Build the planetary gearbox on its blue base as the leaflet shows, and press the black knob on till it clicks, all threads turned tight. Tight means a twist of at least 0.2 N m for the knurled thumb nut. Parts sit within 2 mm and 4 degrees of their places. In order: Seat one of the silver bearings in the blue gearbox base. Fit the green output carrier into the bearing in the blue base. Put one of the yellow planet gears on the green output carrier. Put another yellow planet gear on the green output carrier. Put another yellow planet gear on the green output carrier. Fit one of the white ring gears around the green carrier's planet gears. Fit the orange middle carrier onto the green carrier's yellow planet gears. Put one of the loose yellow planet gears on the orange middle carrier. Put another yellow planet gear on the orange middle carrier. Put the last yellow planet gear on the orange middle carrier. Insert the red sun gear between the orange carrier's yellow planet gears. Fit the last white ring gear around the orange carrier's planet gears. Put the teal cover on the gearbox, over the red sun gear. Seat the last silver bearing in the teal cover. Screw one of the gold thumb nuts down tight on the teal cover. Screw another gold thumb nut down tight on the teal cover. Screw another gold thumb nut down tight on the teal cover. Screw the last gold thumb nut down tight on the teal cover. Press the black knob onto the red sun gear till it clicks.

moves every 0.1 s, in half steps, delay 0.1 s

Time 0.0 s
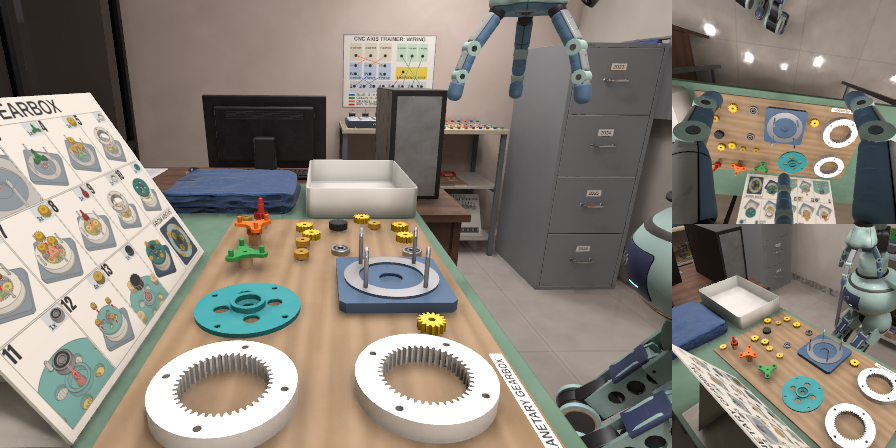C518 R555499396500600500463500407142t500418647i571541647m429541647e632414431

hold
B502502501
B508507505
B515513509
B523520513
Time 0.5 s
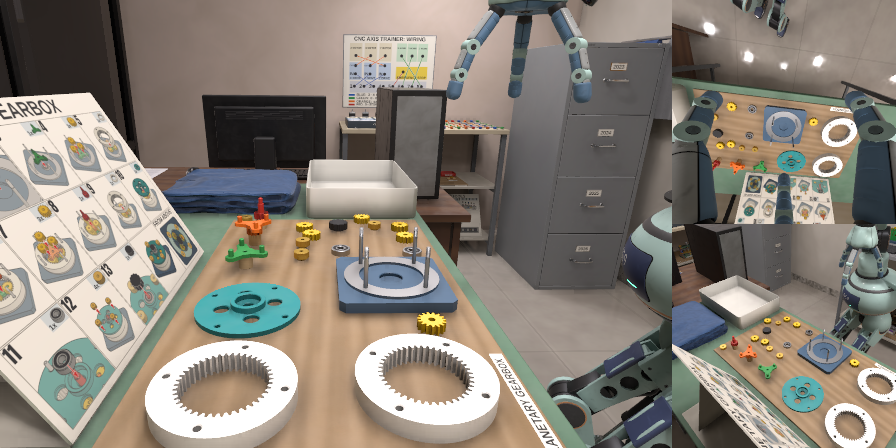C518 R554499394499600500464500407142t500418647i571541647m429541647e630414430

B529526517
B534531520
B537533522
B539535523
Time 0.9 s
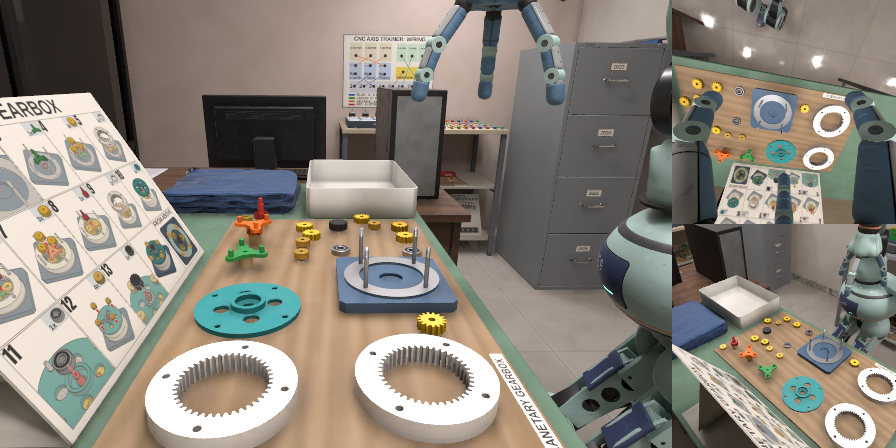C518 R539499383500600500469500405142t500418647i571541647m429541647e616414423

B540536524
B538534523
B535531521
B530527518
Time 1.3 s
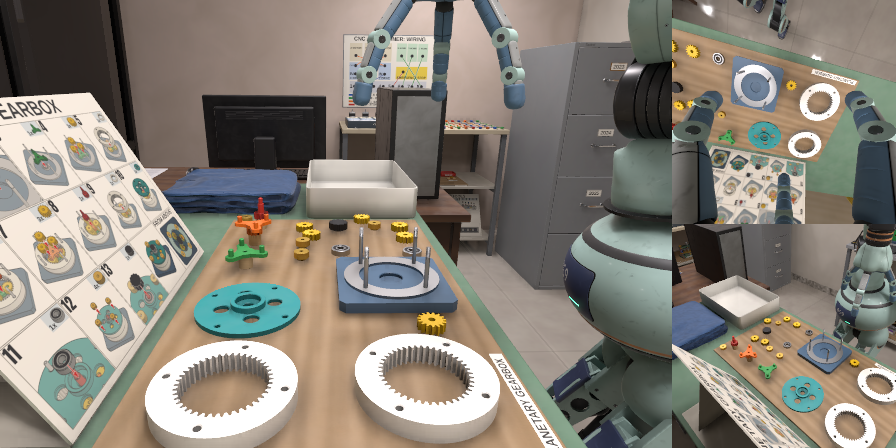C518 R522499366500600500476500403142t500418647i571541647m429541647e595414412

B526523516
B520518512
B512511507
B505504503
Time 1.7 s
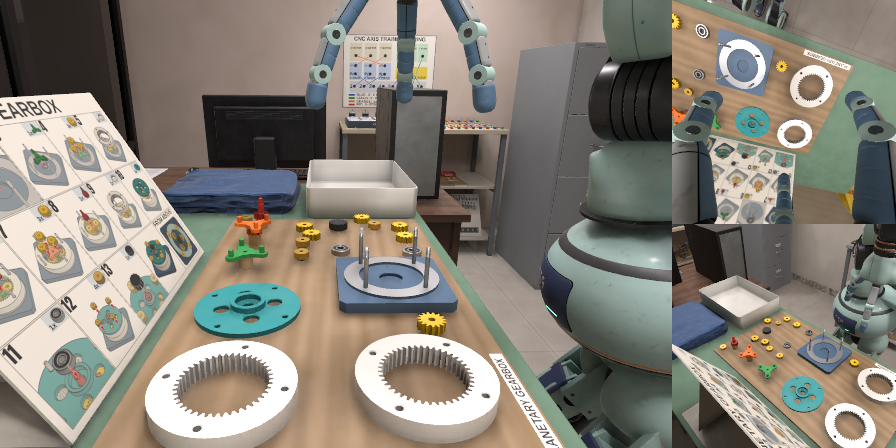C518 R512499356500600500480500402142t500418647i571541647m429541647e582414404

hold
hold
hold
hold
